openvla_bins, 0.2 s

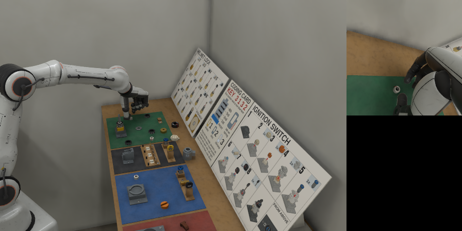R -194 2 1594, 2 86 52, 33 -49 80, 14, tips 24 42 154, 25 92 157, 9 62 105, -14 57 94, -31 55 85. Base. Camera 800, -1 -87 -49

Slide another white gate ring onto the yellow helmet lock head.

128 128 128 128 130 129 27 128 128 128 128 128 128 128 128 128 128 128 128 128 128 128 128 128 128
